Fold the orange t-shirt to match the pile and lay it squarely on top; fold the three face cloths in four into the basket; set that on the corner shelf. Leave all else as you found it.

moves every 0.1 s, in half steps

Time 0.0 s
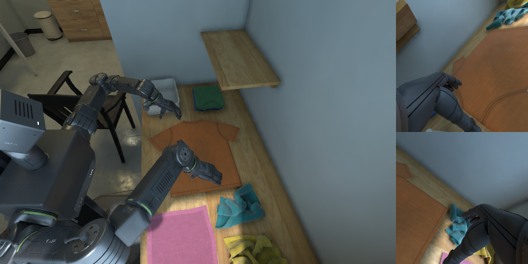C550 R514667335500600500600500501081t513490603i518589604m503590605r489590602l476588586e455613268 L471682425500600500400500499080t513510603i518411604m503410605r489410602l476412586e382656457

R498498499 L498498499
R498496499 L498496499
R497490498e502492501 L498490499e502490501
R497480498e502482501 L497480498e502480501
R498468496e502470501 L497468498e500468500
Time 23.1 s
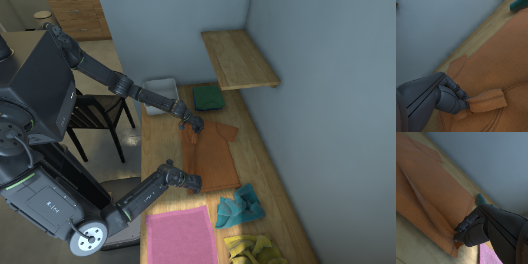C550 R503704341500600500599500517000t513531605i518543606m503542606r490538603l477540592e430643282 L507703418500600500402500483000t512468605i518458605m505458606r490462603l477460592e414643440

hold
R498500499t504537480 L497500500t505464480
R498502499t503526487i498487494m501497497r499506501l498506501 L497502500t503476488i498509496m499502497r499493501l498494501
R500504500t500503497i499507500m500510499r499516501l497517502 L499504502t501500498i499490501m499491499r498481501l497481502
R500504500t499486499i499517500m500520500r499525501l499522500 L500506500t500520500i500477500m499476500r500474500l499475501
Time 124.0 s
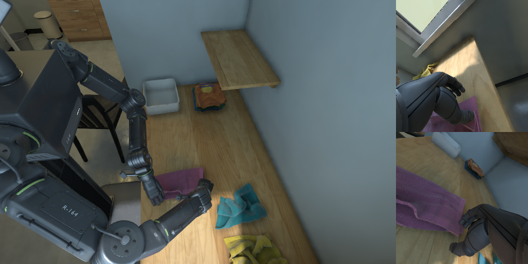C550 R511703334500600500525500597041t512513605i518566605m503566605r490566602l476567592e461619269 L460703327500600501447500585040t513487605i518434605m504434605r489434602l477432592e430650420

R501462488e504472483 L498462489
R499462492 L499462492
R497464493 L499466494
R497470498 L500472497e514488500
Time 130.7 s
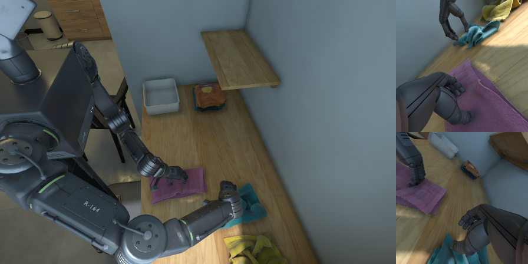C550 R532694328500600500515500599034t513516604i518563605m503563605r490563602l477564592e474617272 L484708346500600500402500480040t512487604i517434605m504434605r489434602l477432592e414664402

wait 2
Lt501495500i500505500m500505500r500505500l500505500
hold
Lr500505500l500505500
Lt501495500i500505500m500504500r500505500l500505500
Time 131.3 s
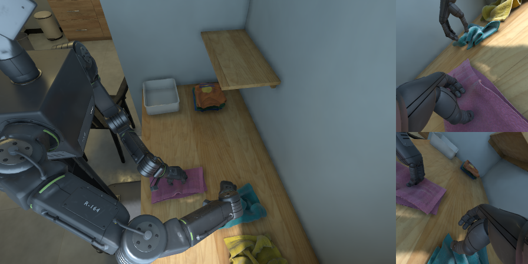C550 R532694328500600500515500599034t513516604i518563605m503563605r490563602l477564592e474617272 L484708346501600500402501480036t512486604i517437605m503438605r489438602l477437592e414664402

Lm500504500r500505500l500505500
Lt501495500i501505500m500504500r500505500l500505500
Lt501495500i501505500m500504501r500505500l500505500
Lt501494500m500504501r500506500l500505500
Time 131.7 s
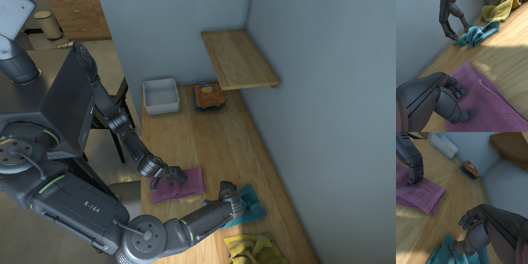C550 R532694328500600500515500599034t513516604i518563605m503563605r490563602l477564592e474617272 L484708346500600500402500480031t512485605i518441605m503442605r489444602l477444592e414664402

Li500505500m500504500r500506500l500505500
Lt500493500i500505500m500505500r500506500l500505500
Lt500493500i500505500m500505500r500506500l500505500
Lt500492499i500505500m500504500r500506500l500505500
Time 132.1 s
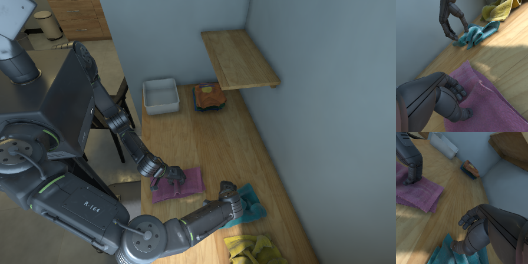C550 R532694328500600500515500599034t513516604i518563605m503563605r490563602l477564592e474617272 L484708346500600500402500480024t512482605i518445605m503446605r489450603l477449592e414664402

Lt501491499i500505500m500505500r500506499l500506500
Li500505500r500507499l500506500
Lt501493500i500506500m500504501r500506500l500506500
Lt501498500i500506500m500505501r500506500l500505500
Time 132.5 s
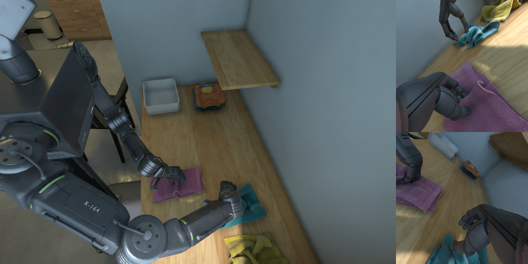C550 R532694328500600500515500599034t513516604i518563605m503563605r490563602l477564592e474617272 L484708346500600500402500480014t512478605i517450606m503451605r489458603l476457592e414664402

Li500502499m500505500
Lm500506499r501503499
Lt501488497i500507498m500503498r501500499l501499500
Lt503474492i499514496m500505497
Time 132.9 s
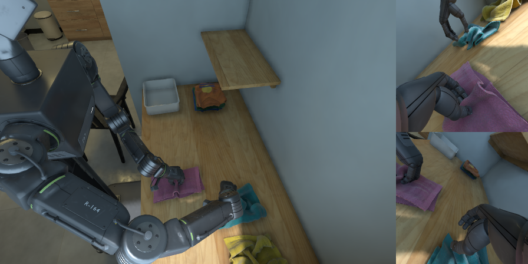C550 R533694328500600500515500599034t513516604i518563605m503563605r490563602l477564592e474617272 L484708346500600500402500480012t512478605i517452605m503455606r489461602l477460592e414664402

Lt505463484i499520492m501508495
Lt505463482i499519491m501509496
Lt505464482m501509496r500501500
Li499519490m500509496r500502500l500501500
Lt505464482m500510496
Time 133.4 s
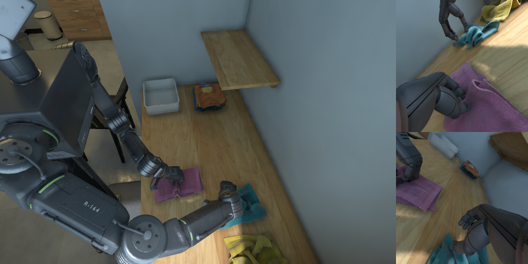C550 R532694328500600500515500599034t513516604i518563605m503563605r490563602l477564592e474617272 L484708346500600500402500480005t513473604i518455605m504456604r489460603l477459592e414664402

Lt505464481i499520490
Lr500502499
hold
Li499521490
hold
L498508503t505463481
L498504503501498498500m501510496
L498498503
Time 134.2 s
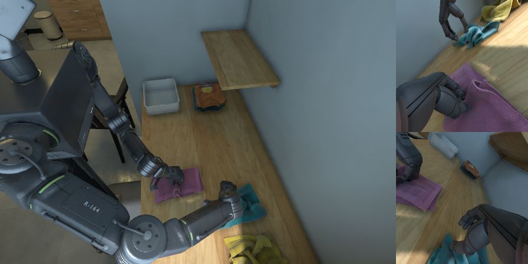C550 R532694328500600500515500599034t513516604i518563605m503563605r490563602l477564592e474617272 L484708346500600500402500480004t512473605i517456606m503456605r489460603l477460592e414664402

L498490503501500496500m501510495
L498480503502500494500i498521490
L496472502502500494500e487502493
L496464502503500492500e477502484
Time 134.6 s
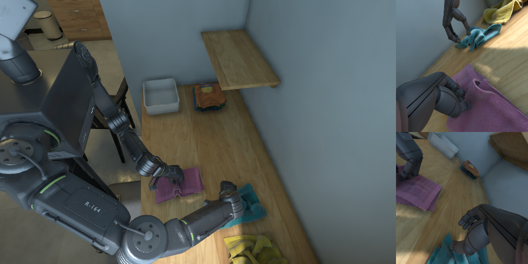C550 R533694328500600500515500599034t513516604i518563605m503563605r490563602l477564592e474617272 L484705347503600501402503479003t514472605i518456606m507457605r489461602l477460592e413664402

L497460500501500491500t504464481e471504479
L497458500503500490500m497510495e470502476
L499458502503500490500e472502477
L499456502503500490500i497522489m499511495e476500478
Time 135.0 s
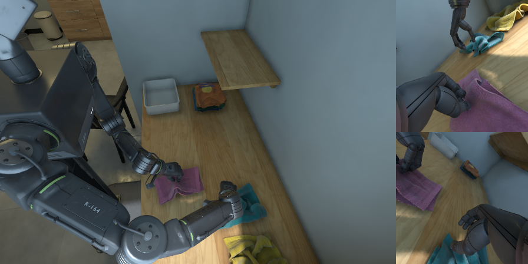C550 R533694328500600500515500599034t513516604i518563605m503563605r490563602l477564592e474617272 L484699346508600502402508480003t513472604i519455606m504457605r489461602l477460592e407665399

L499456502501500491500t505464481e478500479
L499458502501500491500e481500482
L499458502503500490500e483500483
L499458502503500490500t505463480m502511494e486498485
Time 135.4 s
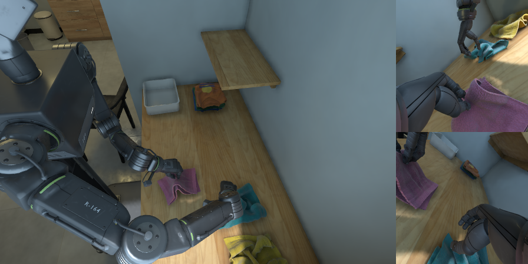C550 R533694328500600500515500599034t513516604i518563605m503563605r490563602l477564592e474617272 L484690347514599503403515480002t513471605i518455606m502457606r489462602l477460592e404665395

L500456503501500488500i497523488e488498486
L502458504501500488500e491498489
L501462506503500490500e493498490
L500474503
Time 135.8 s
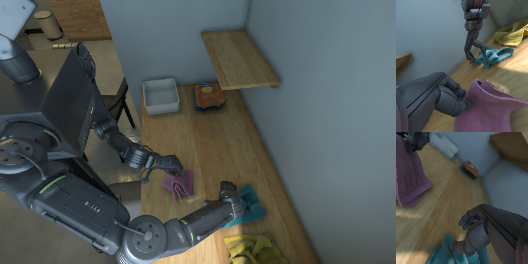C550 R533694328500600500515500599034t513516604i518563605m503563605r490563602l477564592e474617272 L485683347521598504404521480002t514471605i519454606m505457606r489462602l477460592e401665393

L499486502
hold
hold
hold
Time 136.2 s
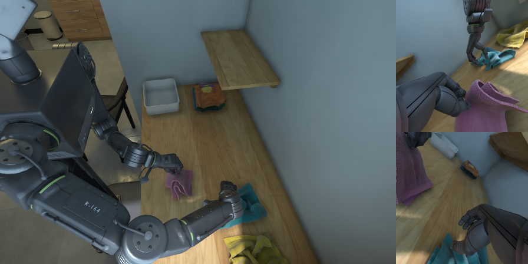C550 R533694328500600500515500599034t513516604i518563605m503563605r490563602l477564592e474617272 L485681347522598505404522480002t514470605i519454606m505457606r489462602l477460592e401664393

hold
hold
hold
L499496509500500497500
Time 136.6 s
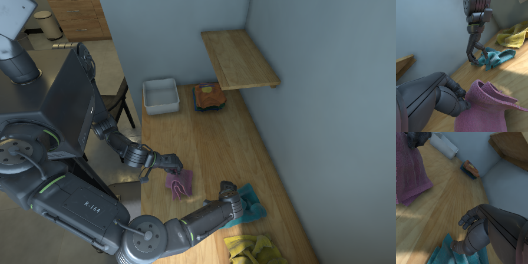C550 R533694328500600500515500599034t513516604i518563605m503563605r490563602l477564592e474617272 L485681347522598505404522480002t514470605i519454606m505457606r489462602l477460592e401664393

L501490516
L506484526501498496500
L507480535501498496500
L509476543502498494500
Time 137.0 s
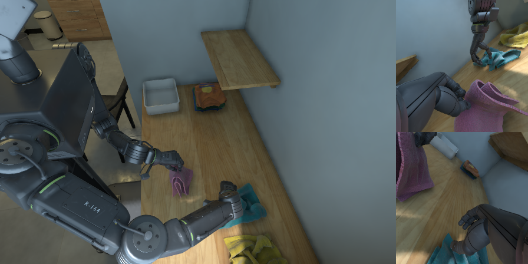C550 R533694328500600500515500599034t513516604i518563605m503563605r490563602l477564592e474617272 L486679351524597505405524480002t514470605i519454607m505457606r489462602l477460592e401665395

L509474553500500493500
L508472557502500494500
L505476562502500494500
L503478561i496524488e489504526
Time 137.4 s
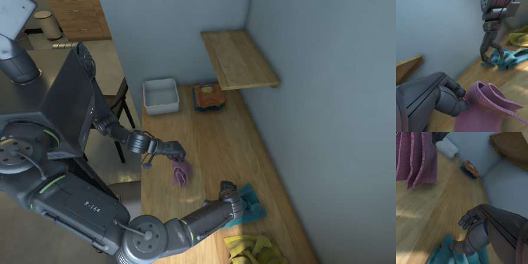C550 R533694328500600500515500599034t513516604i518563605m503563605r490563602l477564592e474617272 L488675359527596505406527480002t514470605i519454607m505456606r489462602l477460592e401666401

L503480564e478504514
L502480566e473502503
L501482567
L498484568
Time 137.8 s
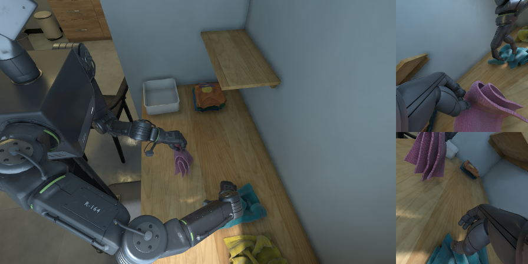C550 R533694328500600500515500599034t513516604i518563605m503563605r490563602l477564592e474617272 L489672371528596506406528480002t514470605i519454607m505456606r489462602l477460592e397666403

L497486569
L497488569
L496490568
L493492561
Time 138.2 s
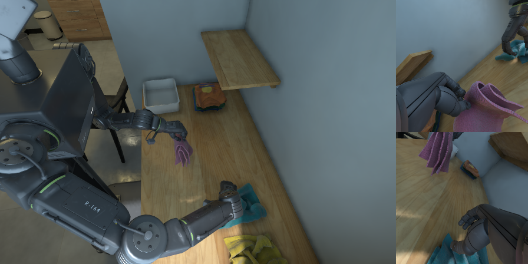C550 R533694328500600500515500599034t513516604i518563605m503563605r490563602l477564592e474617272 L489670383528596506406528480002t514470605i519454607m505456606r489462602l477460592e395666410

L492494553
L493496541
L495498531
L497498518
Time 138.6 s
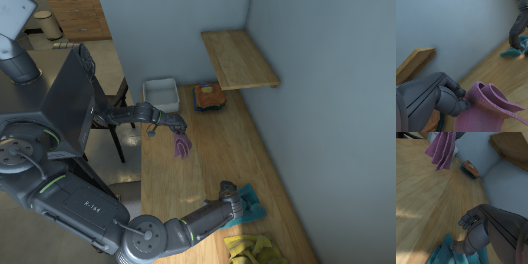C550 R533694328500600500515500599034t513516604i518563605m503563605r490563602l477564592e474617272 L488669390528596506406528480002t514470605i519454607m505456606r489462602l477460592e393666415

hold
L498498503
hold
hold
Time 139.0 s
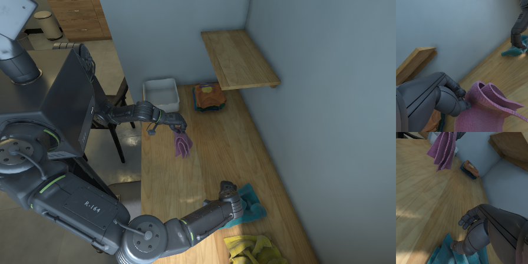C550 R533694328500600500515500599034t513516604i518563605m503563605r490563602l477564592e474617272 L488669392528596506406528480002t514470605i519454607m505456606r489462602l477460592e393666416

hold
hold
hold
hold
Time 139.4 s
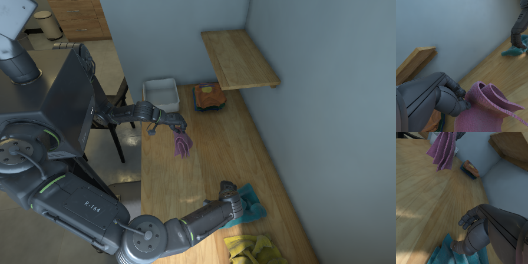C550 R533694328500600500515500599034t513516604i518563605m503563605r490563602l477564592e474617272 L488669392528596506406528480002t514470605i519454607m505456606r489462602l477460592e393666416

hold
hold
hold
hold
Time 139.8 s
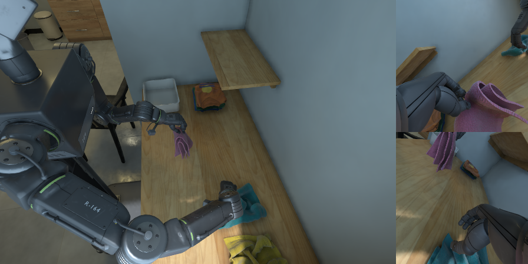C550 R533694328500600500515500599034t513516604i518563605m503563605r490563602l477564592e474617272 L488669392528596506406528480002t514470605i519454607m505456606r489462602l477460592e393666416

hold
hold
hold
hold
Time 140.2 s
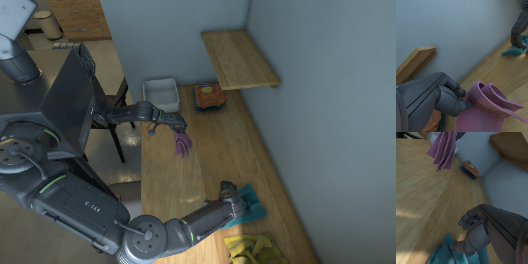C550 R533694328500600500515500599034t513516604i518563605m503563605r490563602l477564592e474617272 L488669392528596506406528480002t514470605i519454607m505456606r489462602l477460592e393666416

hold
hold
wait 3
L500498507
L500498514
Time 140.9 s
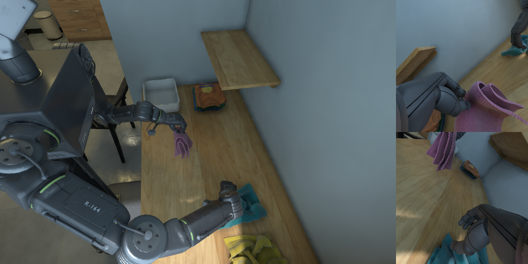C550 R533694328500600500515500599034t513516604i518563605m503563605r490563602l477564592e474617272 L488669392528596506406528480002t514470605i519454607m505456606r489462602l477460592e393666416

L503498524
L503498530499500502500
L505496538
L506496543
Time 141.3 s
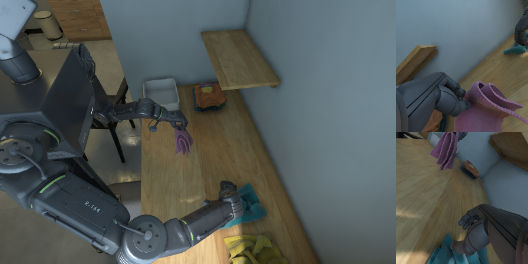C550 R533694328500600500515500599034t513516604i518563605m503563605r490563602l477564592e474617272 L489669397527596506406528480002t514470605i519454607m505456606r489462602l477460592e393665419

L507496549
L506496556
L506496563499500502500
L507496569e504486552
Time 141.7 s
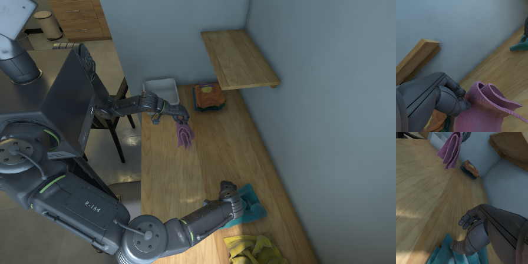C550 R533694328500600500515500599034t513516604i518563605m503563605r490563602l477564592e474617272 L491668405527596506406527480002t514470605i519454607m505456606r489462602l477460592e393664426

L508496575
L509496580
L505498585500498503500
L505498585
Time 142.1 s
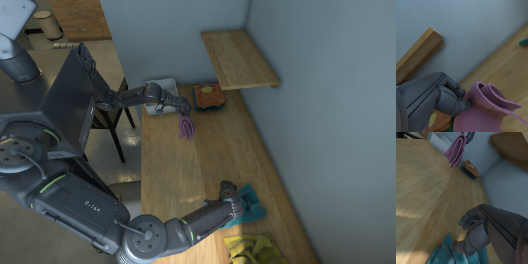C550 R533694328500600500515500599034t513516604i518563605m503563605r490563602l477564592e474617272 L493668420526597505406526480002t514470605i519454607m505456606r489462602l477460592e393661435

L503498586
L501498584
L500498586502500501500
L500498586500500503500
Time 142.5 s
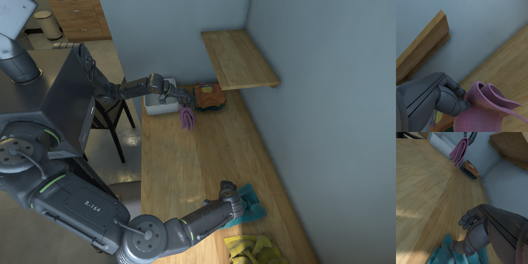C550 R533694328500600500515500599034t513516604i518563605m503563605r490563602l477564592e474617272 L493668435524597505405525480002t514470605i519454607m505456606r489462602l477460592e391657444

L502498587
L500500586
L500500586
L497500586499500502500
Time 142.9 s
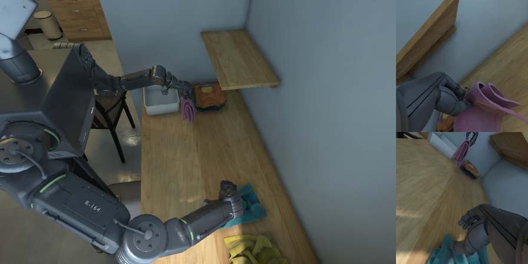C550 R533694328500600500515500599034t513516604i518563605m503563605r490563602l477564592e474617272 L494668450523597505405524480002t514470605i519454607m505456606r489462602l477460592e390652452

L495500585
L493500586
L491502585502498501500
L489502583
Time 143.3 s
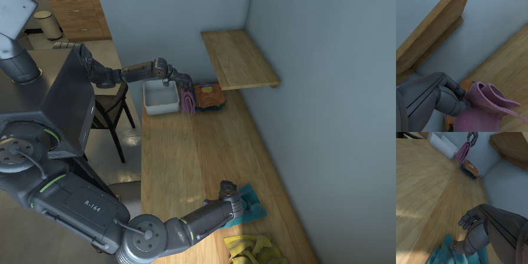C550 R533694328500600500515500599034t513516604i518563605m503563605r490563602l477564592e474617272 L494668463522597504405523480002t514470605i519454607m505456606r489462602l477460592e388646459

L485502586
L482502590499500502500
L477504597
L473506599
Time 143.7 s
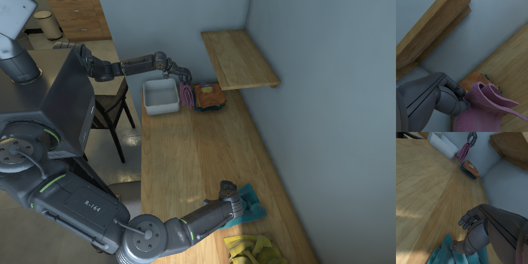C550 R533694328500600500515500599034t513516604i518563605m503563605r490563602l477564592e474617272 L491670481521598504405521479002t514470605i519454607m505457606r489462602l477460592e386640465

L471506592
L470506579
L472508553
L469510529503500500500
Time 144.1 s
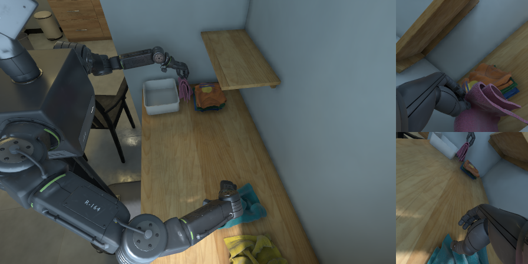C550 R532694328500600500515500599034t513516604i518563605m503563605r490563602l477564592e474617272 L486671496521598504405521479002t514470605i519454607m505457606r489462602l477460592e383635469

L461514509502500497500
L452516498
L444518492
L438516490501498498500
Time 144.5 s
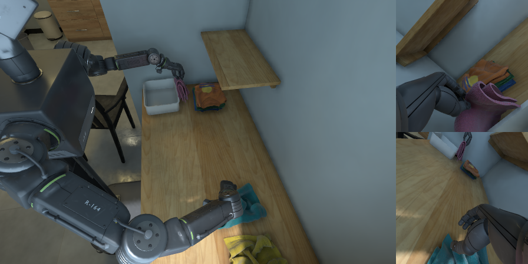C550 R532694328500600500515500599034t513516604i518563605m503563605r490563602l477564592e474617272 L479674497523597504405523480002t514470605i519454607m505456606r489462602l477460592e377636466

L437516489
L439516489501500498500
L447514489
L453514491501500498500
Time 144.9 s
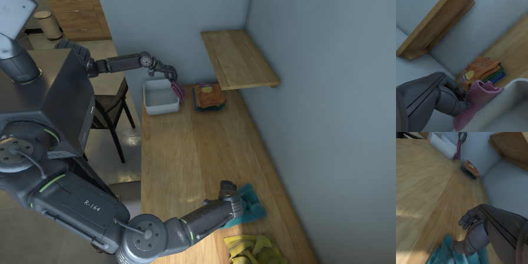C550 R532694328500600500515500599034t513516604i518563605m503563605r490563602l477564592e474617272 L469677495523597505405524480002t514470605i519454607m505456606r489462602l477460592e367636462

L461510492
L467508494
L479504495
hold
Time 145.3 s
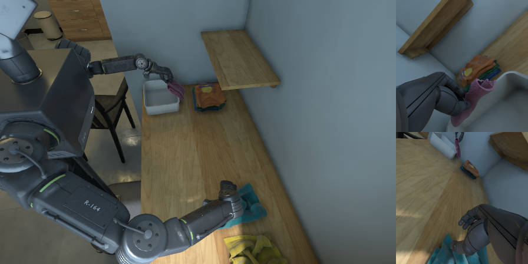C550 R532694328500600500515500599034t513516604i518563605m503563605r490563602l477564592e474617272 L463679494524597506405525479002t514470605i519454607m505456606r489462602l477460592e362636459

hold
L498498499
L498498499498500499500
hold
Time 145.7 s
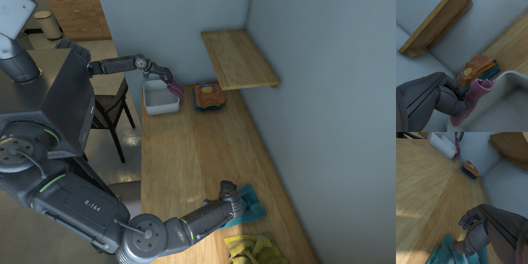C550 R533694328500600500515500599034t513516604i518563605m503563605r490563602l477564592e474617272 L463679494524597505405525479002t514470605i519454607m505456606r489462602l477460592e362636459

hold
hold
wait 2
L500498497
hold
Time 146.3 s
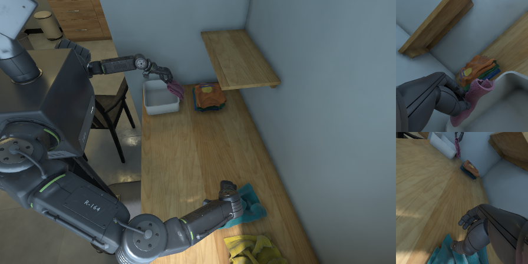C550 R532694328500600500515500599034t513516604i518563605m503563605r490563602l477564592e474617272 L463679494524597505405525479002t514470605i519454607m505456606r489462602l477460592e362636459

L498498496
hold
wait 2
L494500498
L490502497
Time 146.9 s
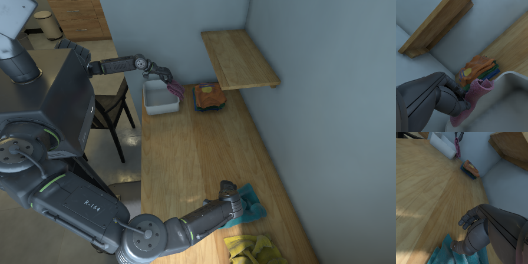C550 R533694328500600500515500599034t513516604i518563605m503563605r490563602l477564592e474617272 L463679494524597505405525479002t514470605i519454607m505456606r489462602l477460592e362636459

L483504496
L477508494
L470512493
L466516493
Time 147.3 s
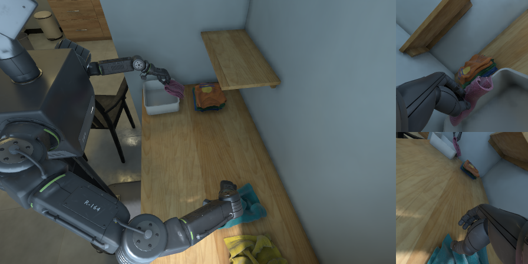C550 R532694328500600500515500599034t513516604i518563605m503563605r490563602l477564592e474617272 L459681493524597505405525479002t514470605i519454607m505456606r489462602l477460592e359636457

L464518492
L464522492
L464524492
L463524493
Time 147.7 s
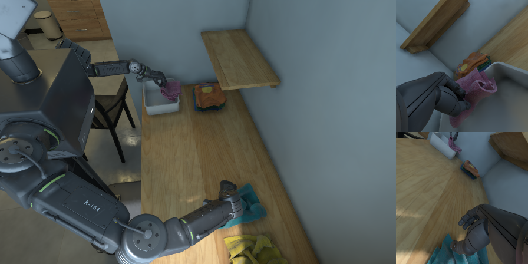C550 R532694328500600500515500599034t513516604i518563605m503563605r490563602l477564592e474617272 L453685492525597505405525479002t514470605i519454607m505456606r489462602l477460592e355635454

L465526494
L466526493500500503500
L466528493499500504500
L469530492
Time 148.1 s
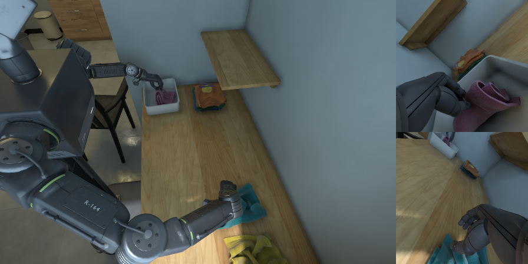C550 R532694328500600500515500599034t513516604i518563605m503563605r490563602l477564592e475617272 L447690491523597505405523479002t514470605i519454607m505456606r489462602l477460592e352634452

L470532493499500504500
L475534494499500504500
L479534495499500504500
L483534496499500504500
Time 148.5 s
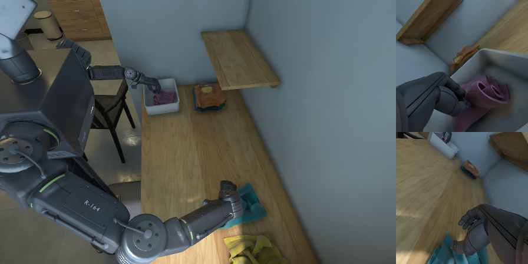C550 R532694328500600500515500599034t513516604i518563605m503563605r490563602l477564592e475617272 L443696490521598504404521479002t514470605i519454607m505456606r489462602l477460592e350635450

L488530496499500504500
L491528499499500504500
L494522498
L496516499
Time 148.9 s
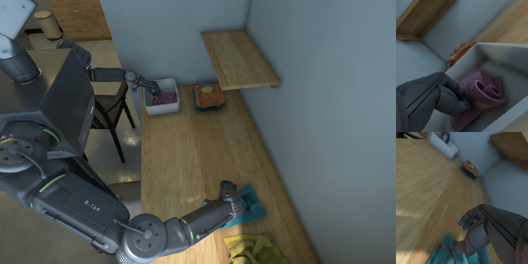C550 R532694328500600500515500599034t513516604i518563605m503563605r490563602l477564592e475617272 L441701490518598504404519479002t514470605i519454607m505457606r489462602l477460592e351636450

L498508499499500502500
L498502499
hold
hold
L498492499
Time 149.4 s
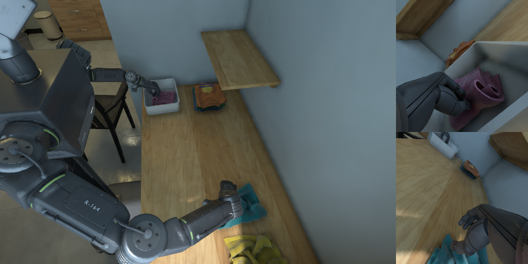C550 R532694328500600500515500599034t513516604i518563605m503563605r490563602l477564592e475617272 L441702490518598503404518479002t514470605i519454607m505457606r489462602l477460592e352636450

L500486500
L503476500501500498500
L506468499
L507460500
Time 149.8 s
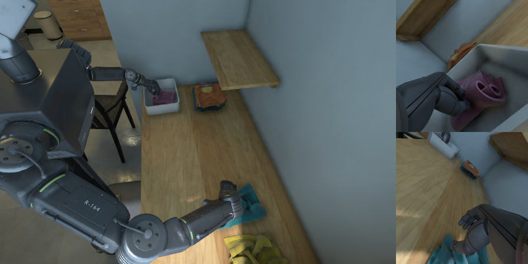C550 R532694328500600500515500599034t513516604i518563605m503563605r490563602l477564592e475617272 L442699490518598504404519479002t514470605i519454607m505457606r489462602l477460592e351635451

L509454501501500496500
L513446502
L519442501501500496500
L522436504501500496500
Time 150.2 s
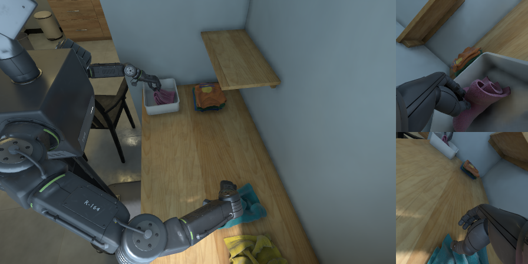C550 R532694328500600500515500599034t513516604i518563605m503563605r490563602l477564592e475617272 L444690491520598504404521479002t514470605i519454607m505457606r489462602l477460592e350633452

L526434504502500494500
L531432505502500494500
L535432506502500494500
L540436506502500494500
